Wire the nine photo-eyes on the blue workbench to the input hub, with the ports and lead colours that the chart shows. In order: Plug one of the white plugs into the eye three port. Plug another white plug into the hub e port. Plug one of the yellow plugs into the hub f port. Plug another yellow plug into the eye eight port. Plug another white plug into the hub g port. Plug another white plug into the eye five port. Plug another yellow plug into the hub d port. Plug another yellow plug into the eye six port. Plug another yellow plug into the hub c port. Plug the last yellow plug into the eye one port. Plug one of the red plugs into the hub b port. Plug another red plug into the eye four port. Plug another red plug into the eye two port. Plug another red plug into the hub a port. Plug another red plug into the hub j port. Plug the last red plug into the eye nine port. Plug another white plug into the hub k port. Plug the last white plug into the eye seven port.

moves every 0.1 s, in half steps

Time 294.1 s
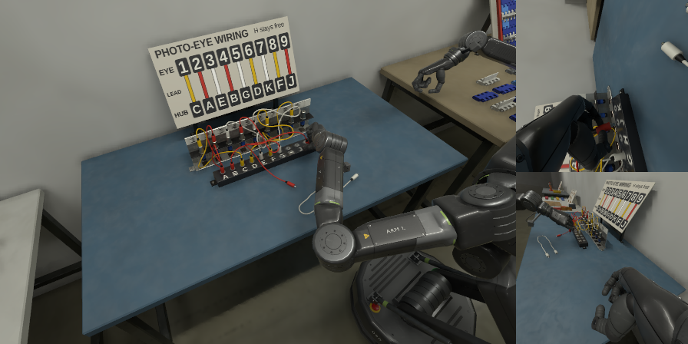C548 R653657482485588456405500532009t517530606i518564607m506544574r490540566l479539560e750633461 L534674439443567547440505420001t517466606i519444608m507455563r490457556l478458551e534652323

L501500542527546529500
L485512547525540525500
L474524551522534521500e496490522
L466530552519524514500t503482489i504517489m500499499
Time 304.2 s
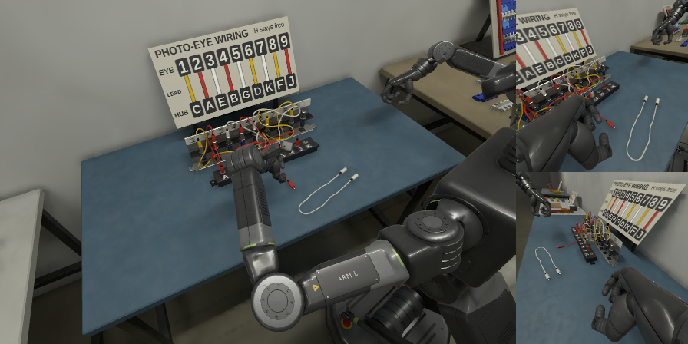C548 R618657466485588456406500533009t517530606i518564607m506544574r490540566l479539560e715633445 L509657388547588500499500400010t517471607i517435608m507457574r490460566l479461559e498637290

L505526527500532500500t500502500
L506538537500544500500
L509544545500552500500
L510546550500556500500
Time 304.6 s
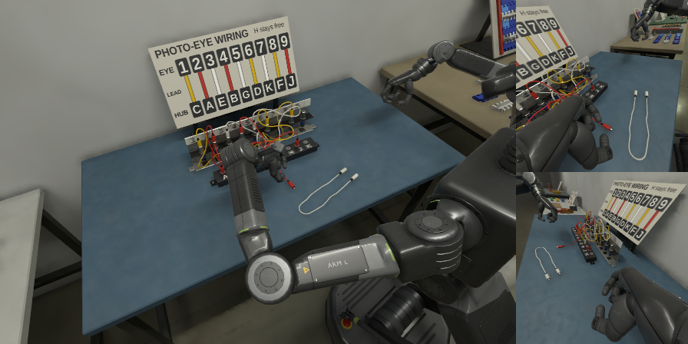C548 R618657466485588456406500533009t517530606i518564607m506544574r490540566l479539560e715633445 L510663393546588489477500403013t517473607i518433608m507457574r490460566l479461559e496643305

L512546550500558500500
L513546548500556502500
L513546548500556502500
L513546546502556502500
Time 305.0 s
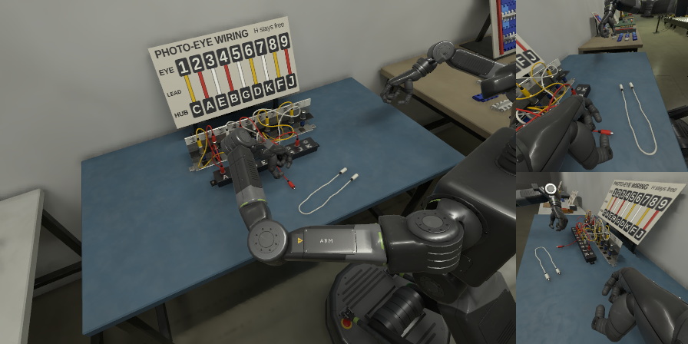C548 R618657466485588456406500533009t517530606i518564607m506544574r490540566l479539560e715633445 L512673403537588471438500421012t517473607i518433608m507457574r490460566l479461559e497647328

L511548544500554500500
L510550535500550500500
L509554525500542500500e533500580
L507554513502530502500
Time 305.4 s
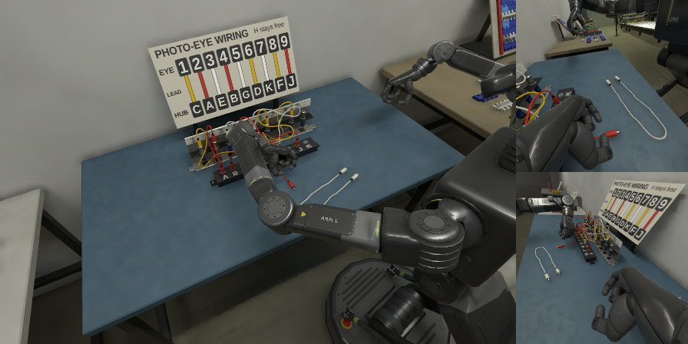C548 R618657466485588456406500533009t517530606i518564607m506544574r490540566l479539560e715633445 L514684410526588460415501447013t517473607i518433608m507457574r490460566l479461559e504649348

L502544504502518502500
L500528498502510502500
L500514498500506500500
hold
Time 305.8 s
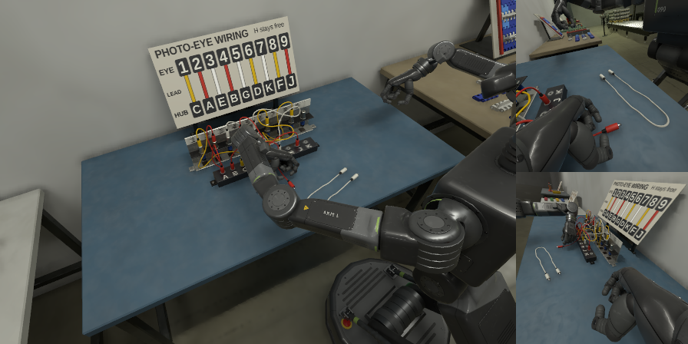C548 R618657466485588456406500533009t517530606i518564607m506544574r490540566l479539560e715633445 L514690411521588458411500455013t517473607i518433608m507457574r490460566l479461559e506650352

hold
hold
hold
L503502492
L510508487
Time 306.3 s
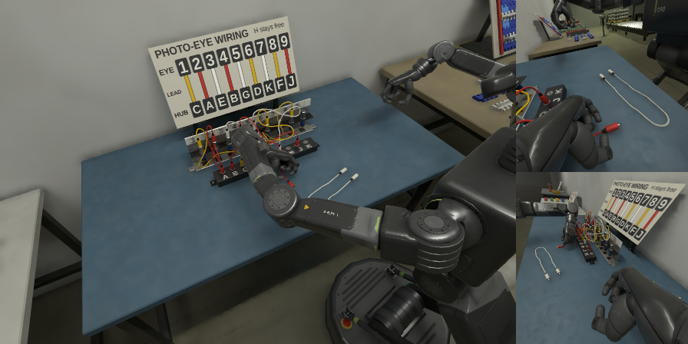C548 R618657466485588456406500533009t517530606i518564607m506544574r490540566l479539560e715633445 L514691411521588458411500455013t517473607i518433608m507457574r490460566l479461559e507650352

L516518482
L519524478
L516526484
L507524489
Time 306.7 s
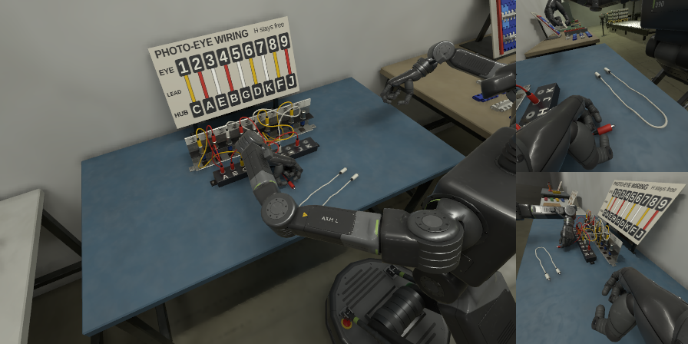C548 R618657466485588456406500533009t517530606i518564607m506544574r490540566l479539560e715633445 L517695408521588458410500455013t517473607i518433608m507457574r490460566l479461559e505654347

L502520496
L500514498
hold
L500502498
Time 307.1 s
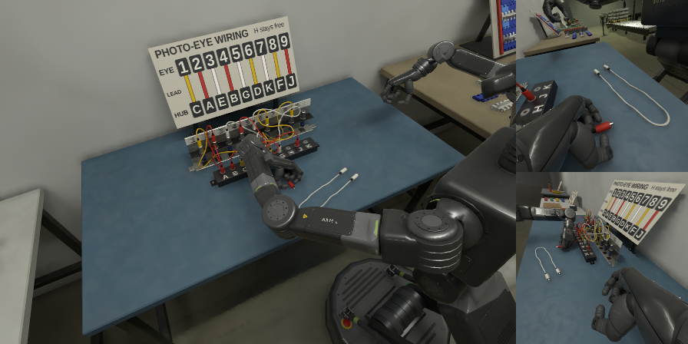C548 R618657466485588456406500533009t517530606i518564607m506544574r490540566l479539560e715633445 L517698408521588458411500455013t517473606i518433608m507457574r490460566l479461559e506655347

Lm499500500
hold
hold
Lt500495500i500505500
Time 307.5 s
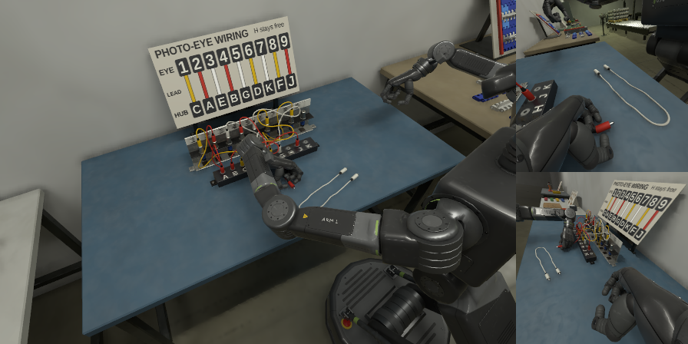C548 R618657466485588456406500533009t517530606i518564607m506544574r490540566l479539560e715633445 L517698408521588458411500455013t518473606i518433608m506457574r490460566l479461559e506655347

hold
hold
Li501505500
hold
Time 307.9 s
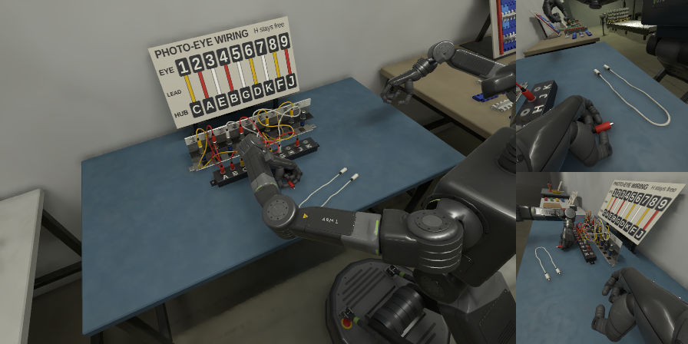C548 R618657466485588456406500533009t517530606i518564607m506544574r490540566l479539560e715633445 L518698408521588458411500455005t518468606i518438608m506457574r490460566l479461559e506655347

Lt499499500i500505500
Lt499498500i500505500
Lt500498499i500503499
Lt501490495i502509494m501500498r500500498l500499498
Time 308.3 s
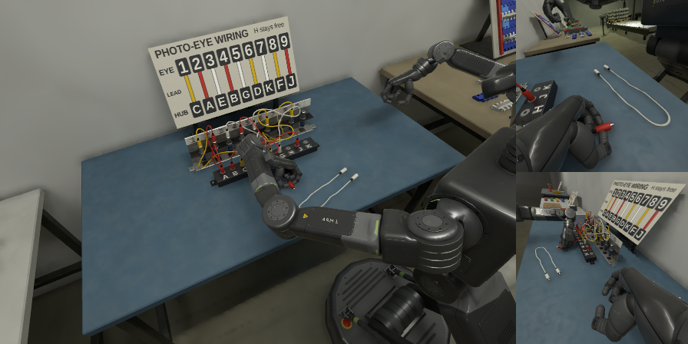C548 R618657466485588456406500533009t517530606i518564607m506544574r490540566l479539560e715633445 L518698408521588458411500455003t518467606i518442608m506457574r490460566l479461559e506655347

Lt502483490i504515489m501500497r500500497l500500497
L500500496t502482490i504517489m500500497l501500497
Lt502485493i503514493m500500497r500500497l501499497
Lt501490496i502510496m500500497r500500497l501499498
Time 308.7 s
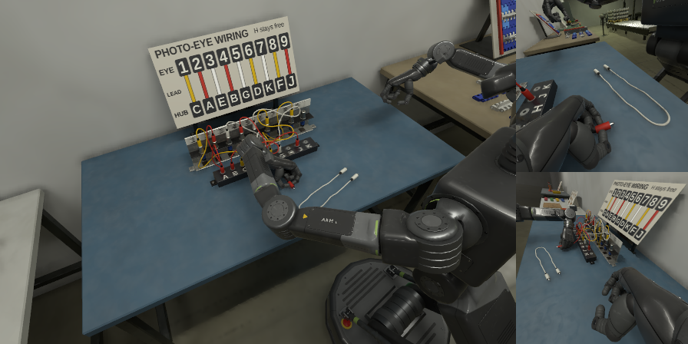C548 R618657466485588456406500533009t517530606i518564607m506544574r490540566l479539560e715633445 L518699408521588458411500455000t518465605i519443607m506457570r490460563l479461556e506655347

Lt500492497i501508497m500500497l500500498
Lt501490495i502510495m500500497r500500497l500500498
L500498498t501488493i502512493m500500497l500500498
L500492498t502486492i503514492m500500497r500499497l500499498
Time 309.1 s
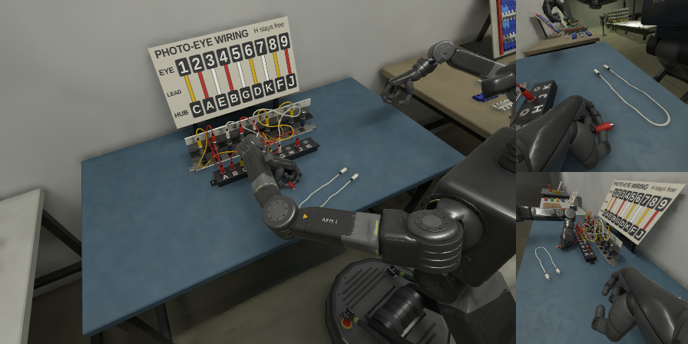C548 R618657466485588456406500533009t517530606i518564607m506544574r490540566l479539560e715633445 L518698408521588458411500455001t518466606i519443607m506457567r491460560l479460554e506655347

L500482498t501487493i501513492m500500497l500499498
L500468498t501490495i498510495r499499498
L500456498t501491496m500499498l500499499
L498452498r499499499
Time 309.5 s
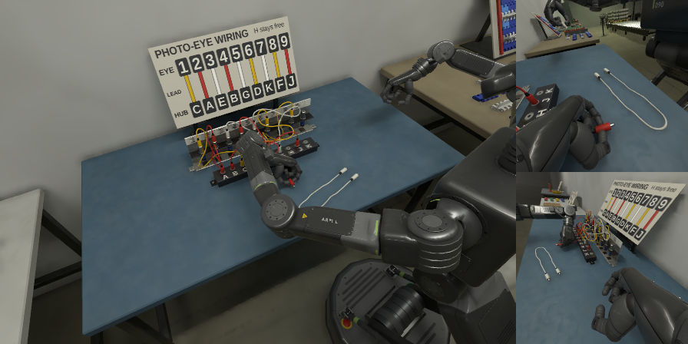C548 R618657466485588456406500533009t517530606i518564607m506544574r490540566l479539560e715633445 L518693408521588458411500455001t517466606i518443608m507457564r490459557l479459551e505654347

L498458498i502509495m500498499
L500470496
L500484498r500498499
hold
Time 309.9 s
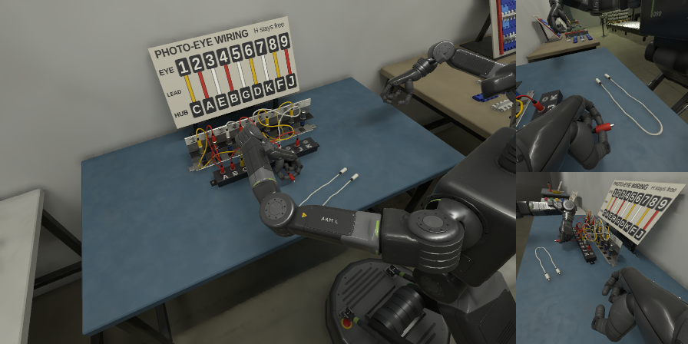C548 R618657466485588456406500533009t517530606i518564607m506544574r490540566l479539560e715633445 L518687408521588458411500455002t517466606i519443608m506455563r490458556l478459551e504651346

hold
hold
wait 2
L505492509508498503500e496490498
L511482523517498508500
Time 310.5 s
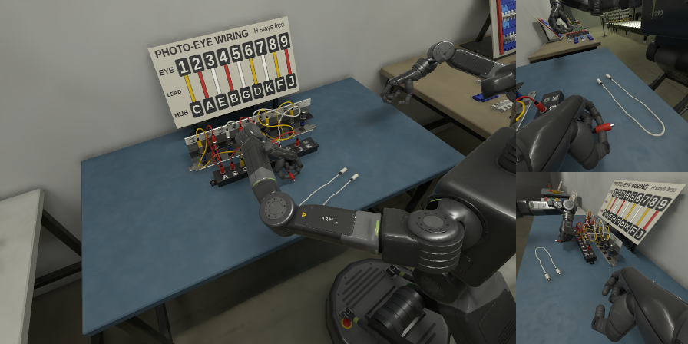C548 R618657466485588456406500533009t517530606i518564607m506544574r490540566l479539560e715633445 L518687409520590461411500455002t517466606i519443608m506455563r490457556l478458551e504651346

L523468547530496516500
L531458564542496521500
L537448579552496524500
L539448583556494524500t502488494i502511494
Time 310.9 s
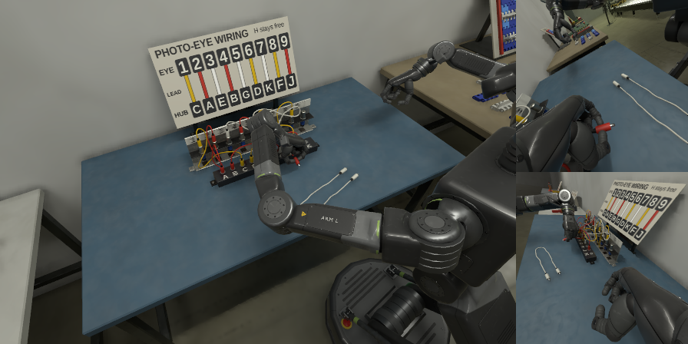C548 R618657466485588456406500533009t517530606i518564607m506544574r490540566l479539560e715633445 L524679424507599489412501453002t517466606i519443608m506455563r490457556l478458551e503648346

L541450585555494526500t502486493i502513493
L541450585557494527500t503484491i503515491
L542450587557494527500t503482490i502516490e503494512
L541452585557494527500t503481488i502518488
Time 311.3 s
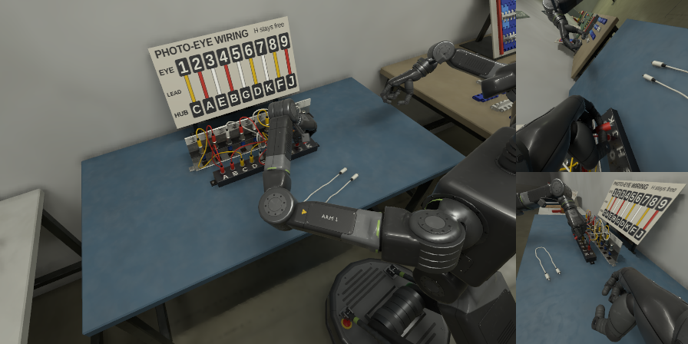C548 R618657466485588456406500533009t517530606i518564607m506544574r490540566l479539560e715633445 L531670443489596526414504450001t517465606i519443608m506455563r490457556l478458551e504647348

L540452587555494528500t503480488i504518488
L540454587555494528500
L540456587557494529500
L540460587555494528500
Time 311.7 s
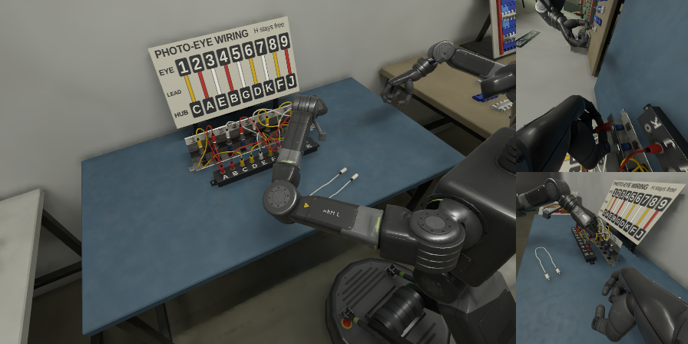C548 R618657466485588456406500533009t517530606i518564607m506544574r490540566l479539560e715633445 L538661459473579554415506448001t517465606i519443608m506455563r490457556l478458551e506647353

L533466584551494528500
L521478583547496526500
L499500576540496523500
L480520568532496518500
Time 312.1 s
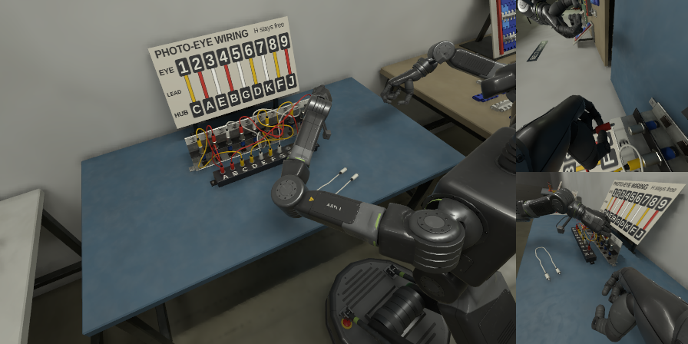C548 R618657466485588456406500533009t517530606i518564607m506544574r490540566l479539560e715633445 L541656479459551576415508448001t517465606i519443608m506455563r490457556l478458551e512651360

L472532555523496513500
L471534543515498508500
L479526528
L488516515t503484491i503515491
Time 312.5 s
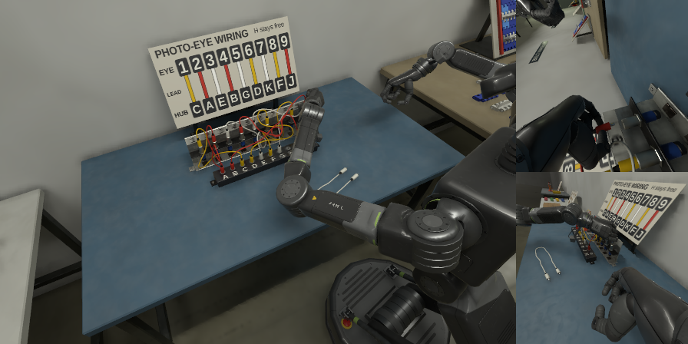C548 R618657466485588456406500533009t517530606i518564607m506544574r490540566l479539560e715633445 L537662487456542579415509448001t517465606i519443608m506455563r490457556l478458551e516655363

L496506504t502488494i502511494m500500499r500499499l500499499
Lt501490495i502510495r500500499
hold
hold
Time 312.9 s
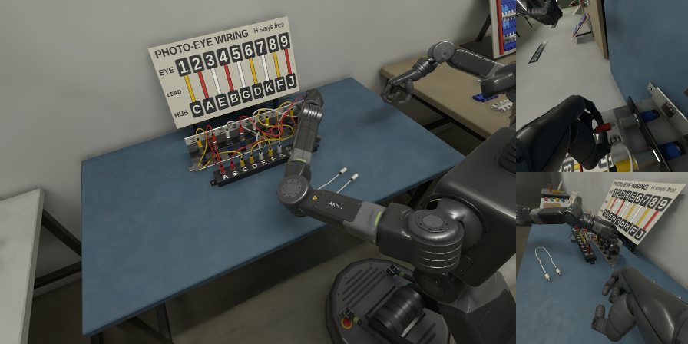C548 R618657466485588456406500533009t517530606i518564607m506544574r490540566l479539560e715633445 L536663488456542579415509448002t517466606i520443608m507455562r490457555l478458550e517655364

hold
hold
hold
L498496496
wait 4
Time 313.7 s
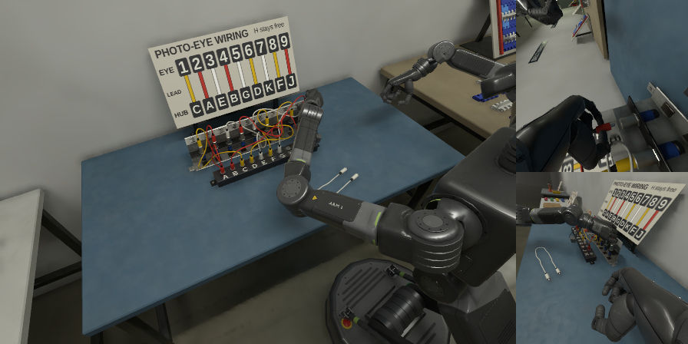C548 R618657466485588456406500533009t517530606i518564607m506544574r490540566l479539560e715633445 L536662487456542579415509448002t517466606i520443608m507455562r490457555l478458550e516655364

hold
hold
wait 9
L498504498502500502500
L496510498
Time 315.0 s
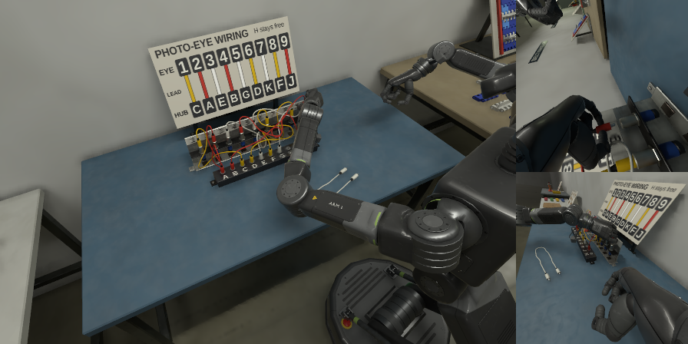C548 R618657466485588456406500533009t517530606i518564607m506544574r490540566l479539560e715633445 L536662487456542579415509448002t517466606i520443608m507455562r490457555l478458550e517656364

L496512496502500502500
L498510496
L500508498502500498500
L498508498502500496500
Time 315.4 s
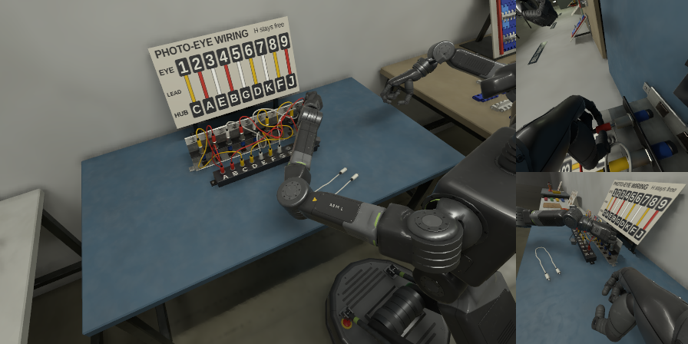C548 R618657466485588456406500533009t517530606i518564607m506544574r490540566l479539560e715633445 L536665487455540580415509448002t517466606i520443608m507455562r490457555l478458550e517657363

L498508498503500494500
L496512496503500494500t502489495i501511494m500500501r500500501l500501501
Lt502487493i501513492
Lt503485492i502515491
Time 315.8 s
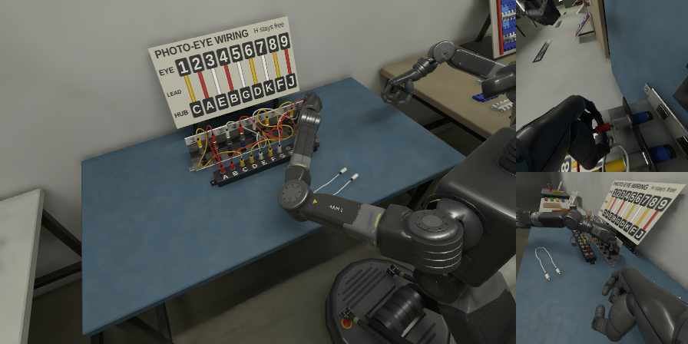C548 R618657466485588456406500533009t517530606i518564607m506544574r490540566l479539560e715633445 L536666487457540581415513448002t516466606i520443608m507455562r490457556l478458551e517659362

Lt503483490i502517489
L496508498t503481489i501518488
Lt504479487i503520486
hold
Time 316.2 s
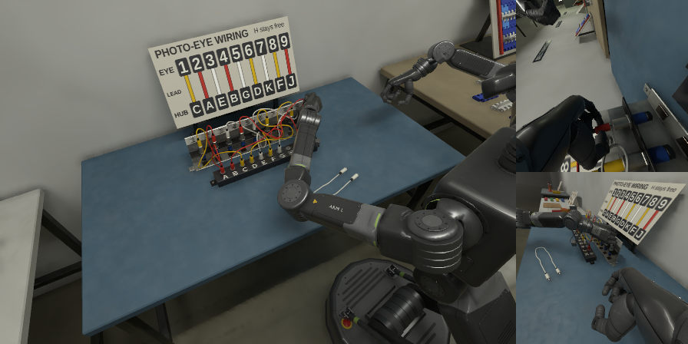C548 R618657466485588456406500533009t517530606i518564607m506544574r490540566l479539560e715633445 L536666488457540581415513448001t516465606i519443608m506455563r490457556l478458551e517659362

hold
L498510498502500498500
L500514500502500496500
L498520500503500494500
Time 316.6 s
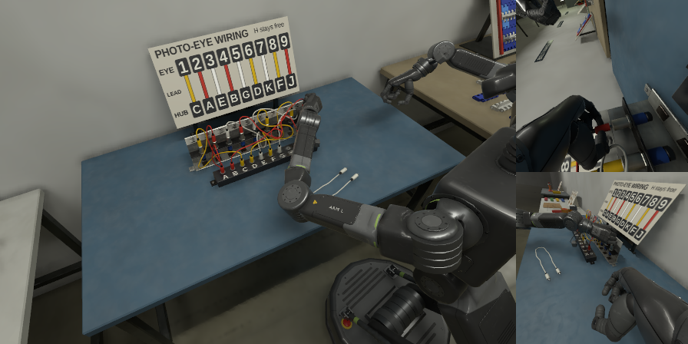C548 R618657466485588456406500533009t517530606i518564607m506544574r490540566l479539560e715633445 L536666488457540581416514449001t515465606i519443608m506455563r490457556l478458551e517660362

L498524500503500494500
L496526498
L496528498498500498500
L496528498
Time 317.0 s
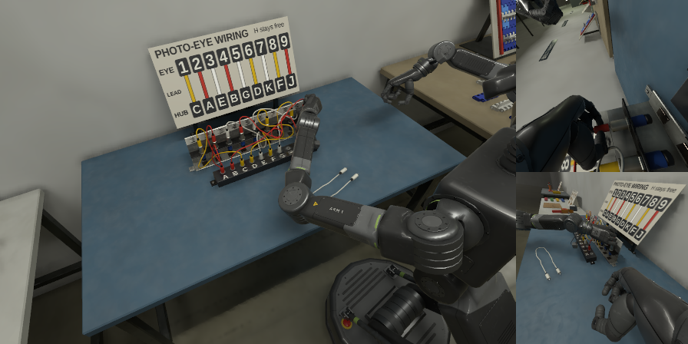C548 R618657466485588456406500533009t517530606i518564607m506544574r490540566l479539560e715633445 L536667488459539582416518449001t513465606i519443608m506455563r490457556l478458551e517661362

hold
hold
L498506498493498509500t506480488i504519487
L502496498488498519500t506485492i503514491m500501503r500501502l501500501
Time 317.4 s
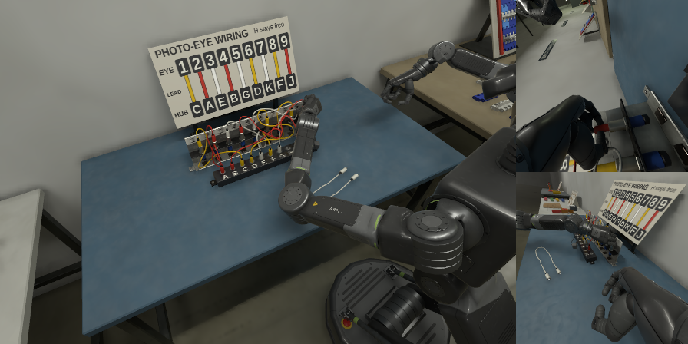C548 R618657466485588456406500533009t517530606i518564607m506544574r490540566l479539560e715633445 L536668488459539582416518449001t514465606i519443608m506455563r490457556l478458551e517661362

L502494496488500515500t504496498i500502497m500501506r500503504l501501503
L500494496495500507500t503504502i499494500m500503509r500502508l501503506
L500496496t502506502i499492500m500501504r500501505l501502507
L502496496t502506502i499493501m500500502r500500503
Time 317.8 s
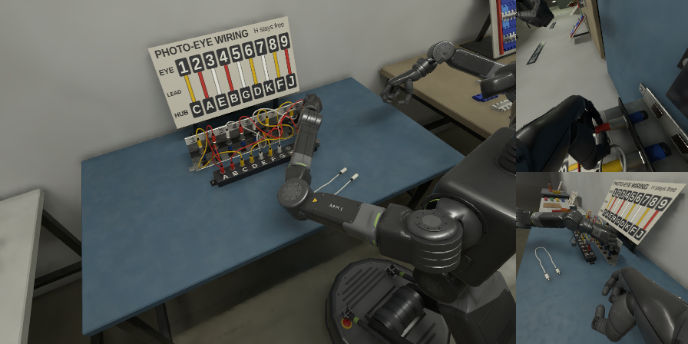C548 R618657466485588456406500533009t517530606i518564607m506544574r490540566l479539560e715633445 L536668488455541580415508448005t517468607i518438607m507457570r490459563l479461557e517658363

L505494491t501503499m500500502r500500502
L510490481t500500498i500499500m500500504r500500502l500500501
L519482460498500498500i500501500r500500502l500500501
L531472443497498494500r500500502
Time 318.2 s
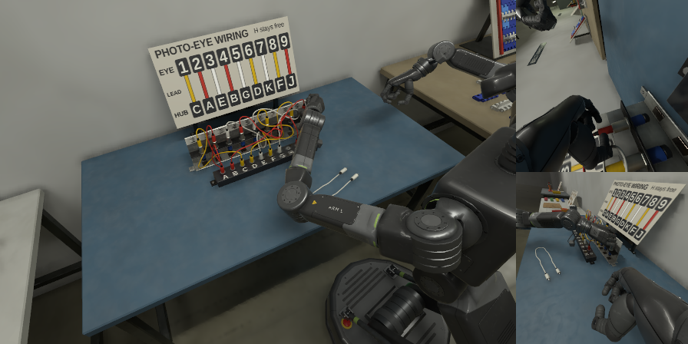C548 R618657466485588456406500533009t517530606i518564607m506544574r490540566l479539560e715633445 L538666484455541580415508448010t518471606i517435608m507457573r490459565l479461559e516660361

L539454422492492485500
L543444410486488478500
L527444402481484470500
L505460402478482463500
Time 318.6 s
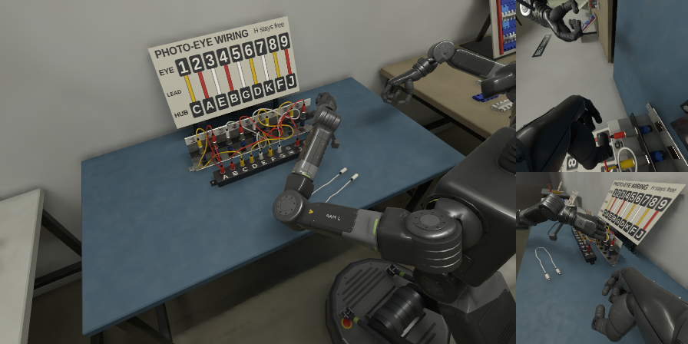C548 R618657466485588456406500533009t517530606i518564607m506544574r490540566l479539560e715633445 L545657468456553573420515441009t518471606i518436608m507457574r490459566l479461560e513662355

L477476401475480457500
L457488400471478452500
L447494399469476450500e463486435
L445496401469476450500
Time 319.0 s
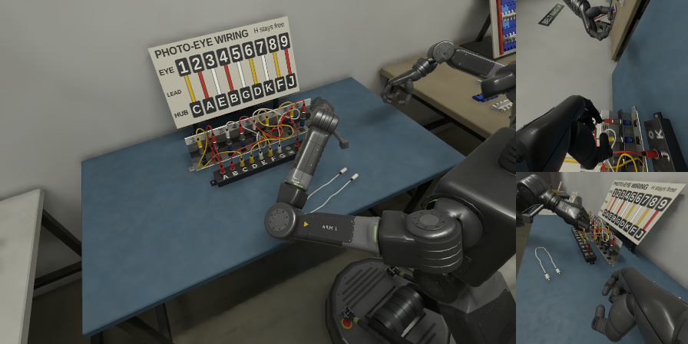C548 R618657466485588456406500533009t517530606i518564607m506544574r490540566l479539560e715633445 L540655450465574558434524429009t518471606i518436608m507457574r490459566l479461560e507660344

L445498401469476450500
L443498401469476450500
L445498401469476450500
L443498401471476450500
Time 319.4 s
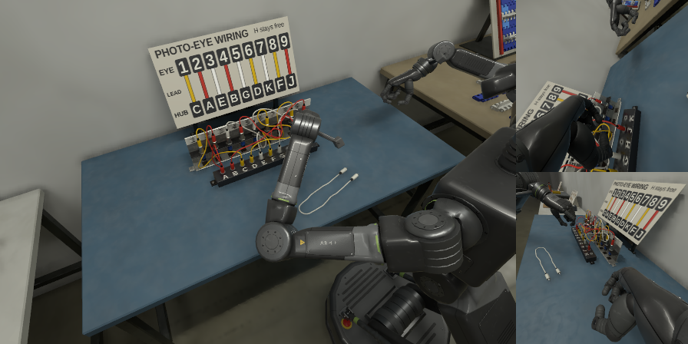C548 R618657466485588456406500533009t517530606i518564607m506544574r490540566l479539560e715633445 L529656428488593534459526413009t518471606i518436608m507457574r490459566l479461560e501658330

L443500401469476450500
L441500401469476450500
L441500399469476450500
L441502401471476450500
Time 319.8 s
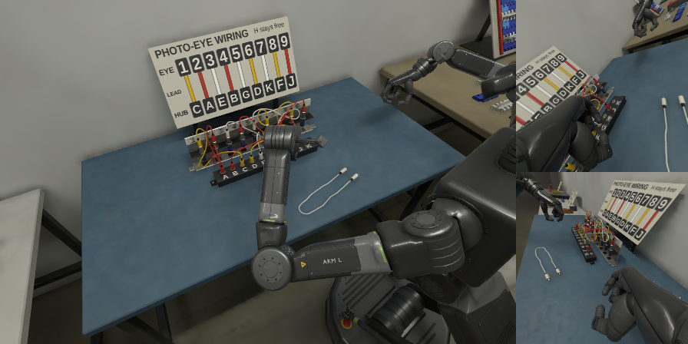C548 R618657466485588456406500533009t517530606i518564607m506544574r490540566l479539560e715633445 L519656408516598515481518403009t518471606i518436608m507457574r490459566l479461560e498656313

L443502403471476452500
L448502409473478455500
L460500429480484465500
L473500453487490476500
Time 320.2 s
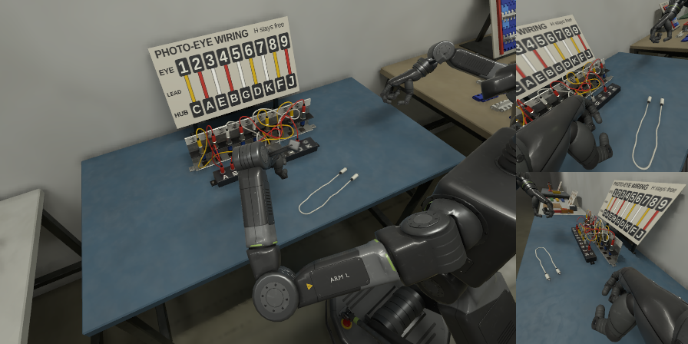C548 R618657466485588456406500533009t517530606i518564607m506544574r490540566l479539560e715633445 L510657392540592503498505400009t518471606i518436608m507457574r490459566l479461560e499653298

L487500476493496489500
hold
hold
hold
hold
